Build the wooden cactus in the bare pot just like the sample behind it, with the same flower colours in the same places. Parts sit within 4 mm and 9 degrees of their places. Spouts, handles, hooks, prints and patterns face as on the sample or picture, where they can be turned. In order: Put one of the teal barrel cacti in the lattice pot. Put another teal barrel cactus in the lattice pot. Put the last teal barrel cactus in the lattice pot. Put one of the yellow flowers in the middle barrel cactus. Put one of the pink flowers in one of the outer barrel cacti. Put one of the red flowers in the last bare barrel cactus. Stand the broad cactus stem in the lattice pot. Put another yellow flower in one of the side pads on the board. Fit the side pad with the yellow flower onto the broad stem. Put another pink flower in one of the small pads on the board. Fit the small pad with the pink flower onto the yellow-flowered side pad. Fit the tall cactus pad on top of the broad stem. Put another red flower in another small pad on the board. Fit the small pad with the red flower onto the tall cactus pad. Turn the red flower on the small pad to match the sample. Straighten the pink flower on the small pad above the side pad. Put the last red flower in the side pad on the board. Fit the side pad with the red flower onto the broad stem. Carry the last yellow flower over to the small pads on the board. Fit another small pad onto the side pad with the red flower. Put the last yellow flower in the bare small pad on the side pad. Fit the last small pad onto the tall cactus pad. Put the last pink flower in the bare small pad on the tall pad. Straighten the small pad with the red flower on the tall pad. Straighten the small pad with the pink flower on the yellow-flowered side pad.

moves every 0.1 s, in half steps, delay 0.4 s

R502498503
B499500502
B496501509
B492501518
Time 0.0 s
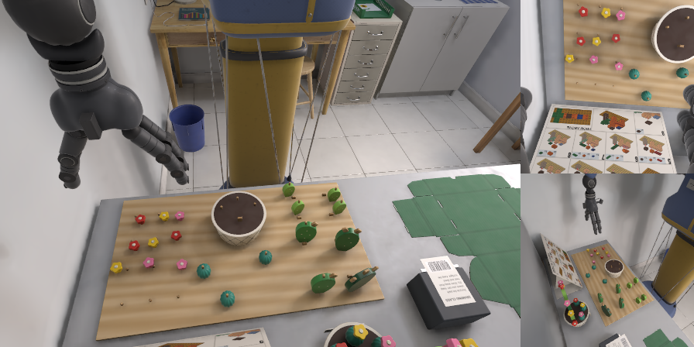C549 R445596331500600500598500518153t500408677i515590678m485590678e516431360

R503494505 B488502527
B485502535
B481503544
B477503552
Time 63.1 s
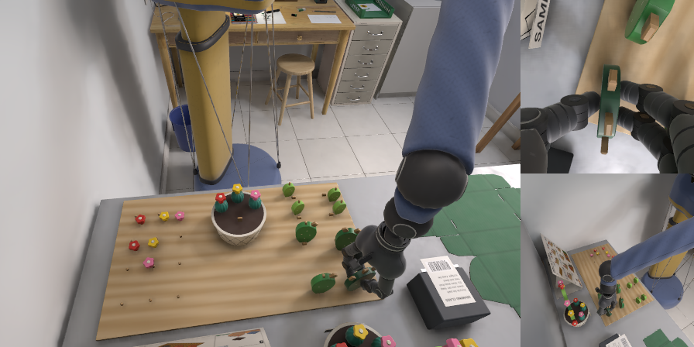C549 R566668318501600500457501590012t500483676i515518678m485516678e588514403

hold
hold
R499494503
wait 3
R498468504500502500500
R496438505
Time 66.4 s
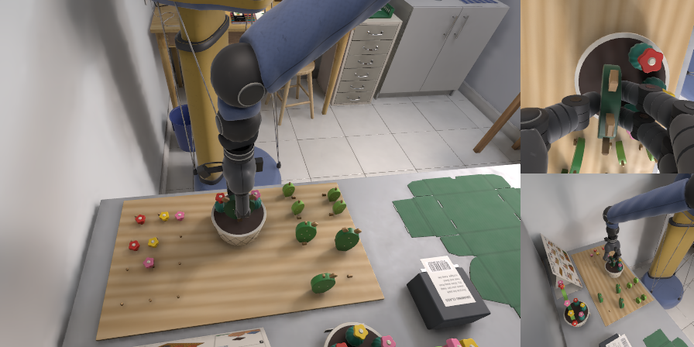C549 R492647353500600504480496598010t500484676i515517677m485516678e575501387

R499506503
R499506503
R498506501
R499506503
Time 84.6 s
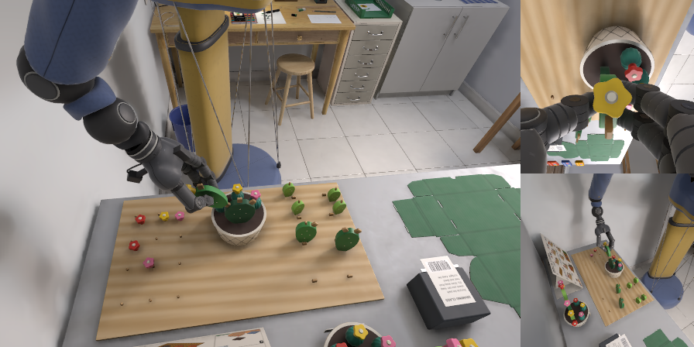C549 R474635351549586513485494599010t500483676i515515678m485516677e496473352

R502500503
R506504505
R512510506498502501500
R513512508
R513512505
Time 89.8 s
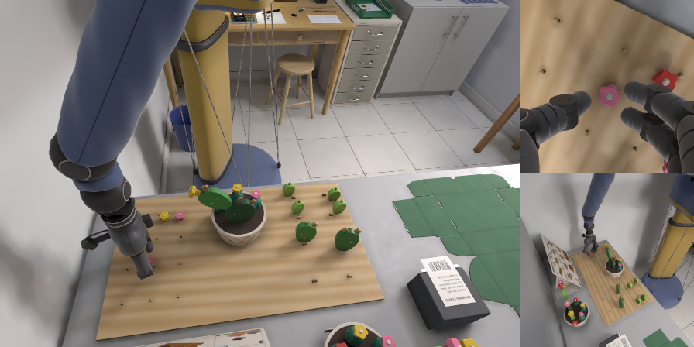C549 R436672328501600500452500588032t500472676i515526678m485526678e493493348

R501522504t500508498i500493498m500494499
R498524504t500502500i500498500m500499500
R498518501t500508498i500493498m500494499
R498508501t500498501i500501501m500501501
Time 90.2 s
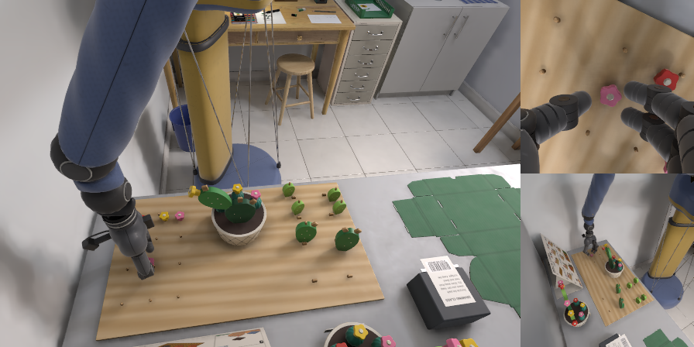C549 R436673328501600500452500588032t500472676i515526678m485526678e493493348

R499500503t500504499i500497499m500497499
Rt500497501i500502501m500501501
Rt500498501
Rt500501501i500498501m500498501
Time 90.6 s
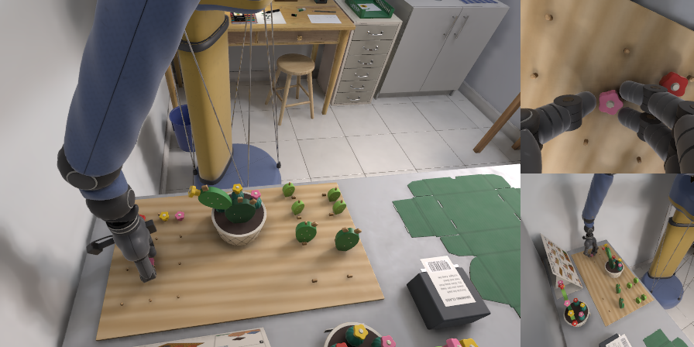C549 R436677328501600501453500588024t500477676i515522677m485523677e489496348

Rt500503500i500496500m500495500
Rt500504500i500495500m500495500
Rt500504500i500495500m500495500
Rt500499500i500499500m500499500
Rt500507498i500495498m500494498
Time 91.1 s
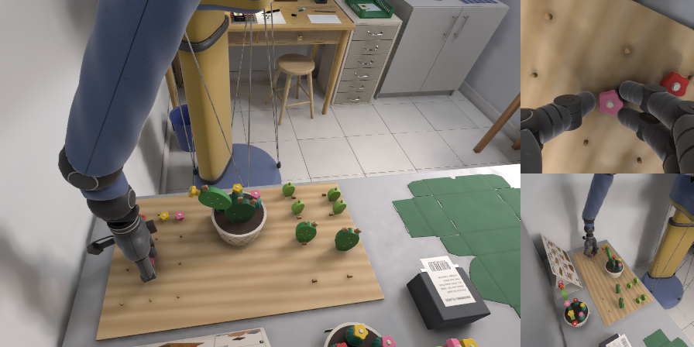C549 R436678328501600500453500588024t500476676i515522678m485523678e489496347

R499498503t500515494i500489495m500488495
Rt500521490i500485493m500484493
Rt500519491i500485494
Rt500519492i500484494m500484494
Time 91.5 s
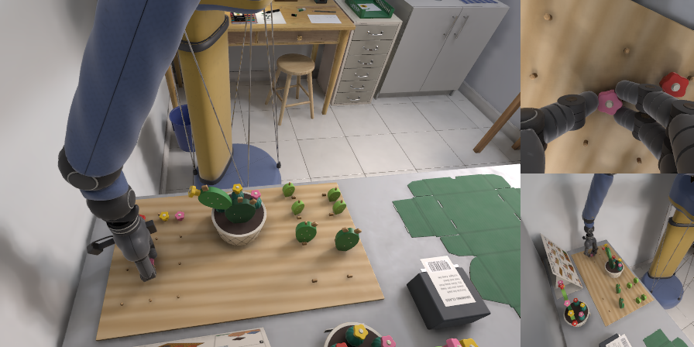C549 R436678328501600500453500588017t500479677i515518679m485518679e489496347

hold
hold
R501466502
R509436499
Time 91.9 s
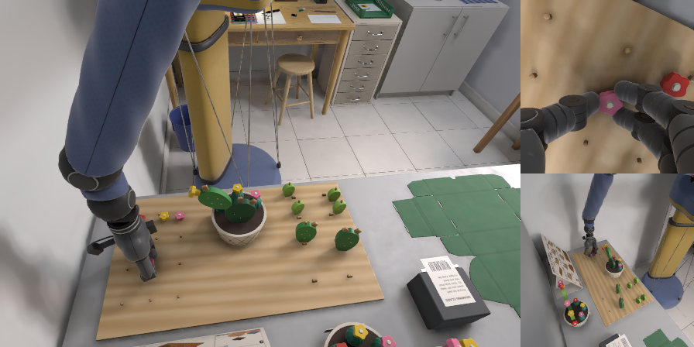C549 R436678328501600500453500588013t500482675i515516677m485517678e489496347

R531416493
R552410488502500499500
R570410485
R579418484
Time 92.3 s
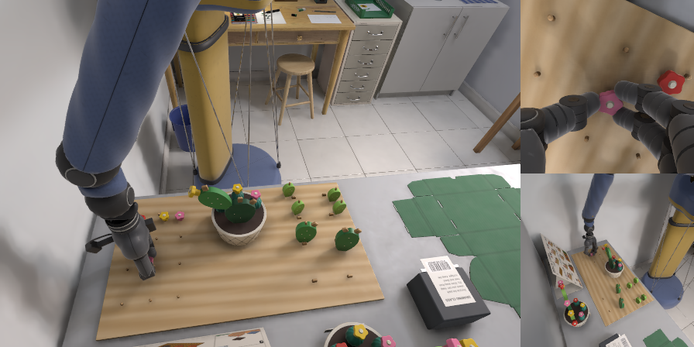C549 R437674328501600500453500588013t500482675i515516678m485517678e491495348

R586424491503500501500e567442529
R591428498e566444532
R593436511e566448535
R595442522e566450539
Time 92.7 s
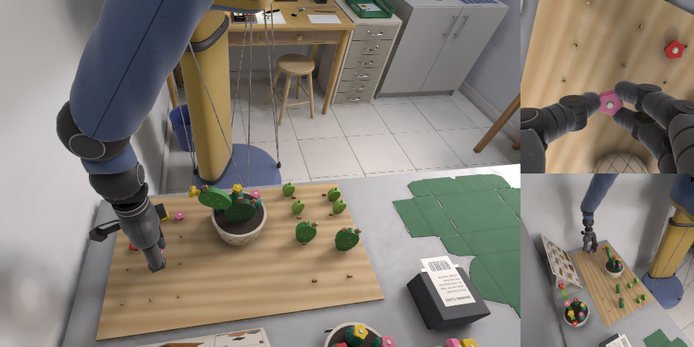C549 R448656325501600501453500588013t500482675i515516678m485517678e506483352

R597452538e566454542
R595460549503500501500e564458543
R593470560e561466543
R590480567e561472543
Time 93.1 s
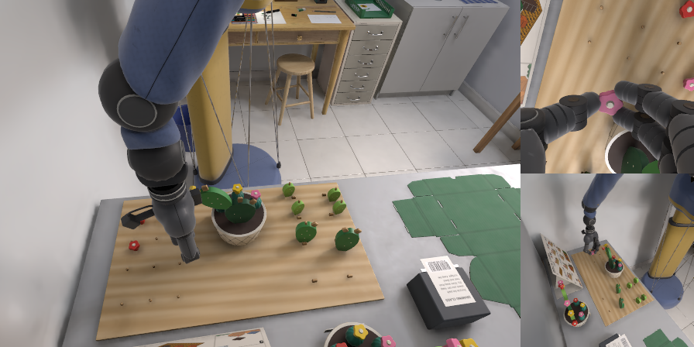C549 R468642325501600502453499588013t500482675i515517678m485517678e523469360

R588488570e558478542
R589496575503500501500e556484542
R586506574
R584514576
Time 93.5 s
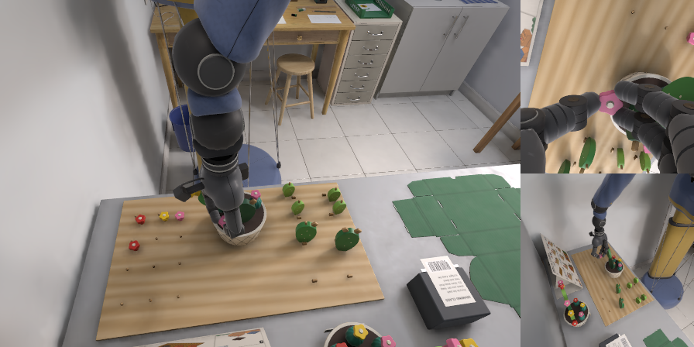C549 R488634336500600502453498588013t500482675i515517678m485517678e538458371

R581526575
R579538572e549526525
R577550566503500501500
R569560561
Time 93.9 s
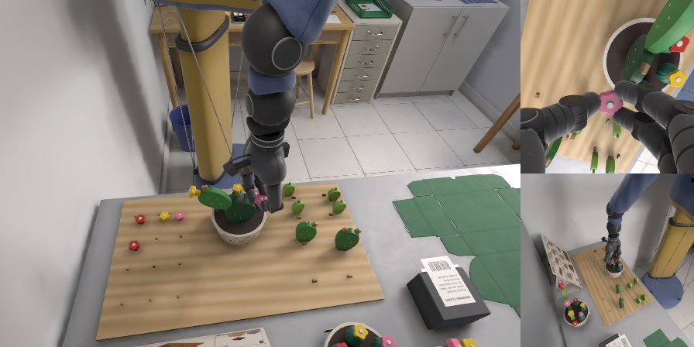C549 R507634351500600503453497588013t500482675i515517678m485517678e551453381

R565570555
R557572548
R536562531e538572510
R515546519502500499500e539570514
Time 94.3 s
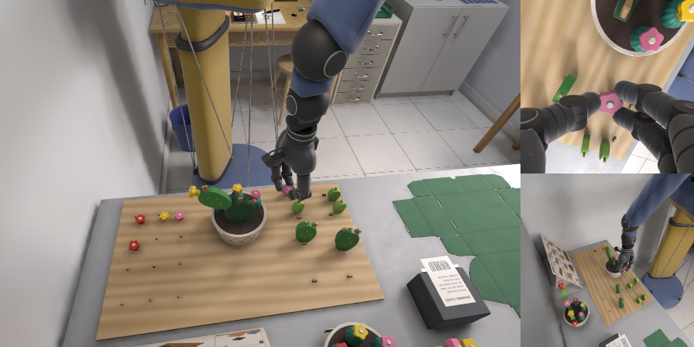C549 R522642363499600504453496588013t500482675i515517678m485517678e563457388

R503524508e527550511
hold
hold
hold
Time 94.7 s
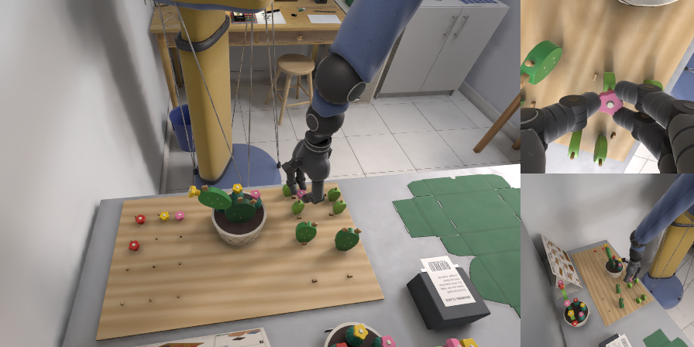C549 R534658373499600504454496588013t500482675i515517678m485517678e574471393

hold
hold
R498500501500498500500e507516503
R497502502e517526510
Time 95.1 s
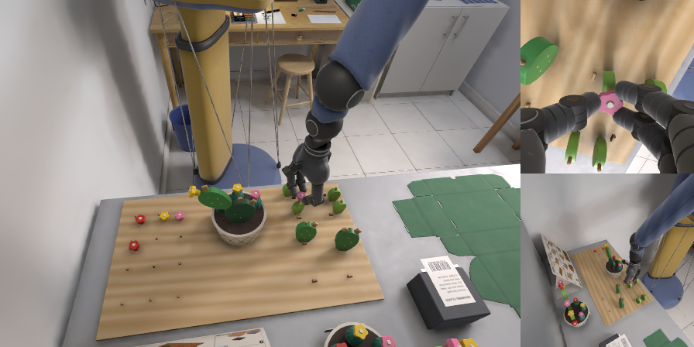C549 R534660373499600505453495588013t500482675i515517678m485517678e577476395

R498502504500498500500m500483493e518530512
R498504504e519530514
R498508504e519536514
R498512501e518542512
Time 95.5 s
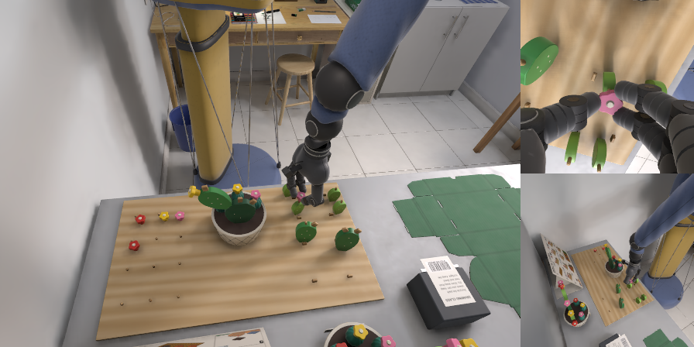C549 R534661373499600505453495588013t500482675i515517678m485517678e578477395

R500514500e517542510
R498514501e518538512
R499508503e508530504
Re503518501
